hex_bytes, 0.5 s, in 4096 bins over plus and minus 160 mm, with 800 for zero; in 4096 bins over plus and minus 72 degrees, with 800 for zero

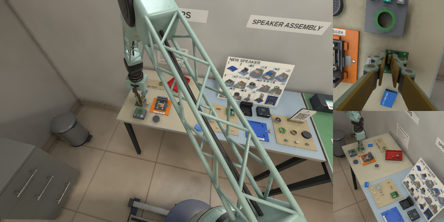R -183 876 709, 0 100 0, -97 0 22, 14. Base. Camera 901, 0 81 58, 100 0 0

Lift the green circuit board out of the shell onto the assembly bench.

802800774800800800EFF800800800
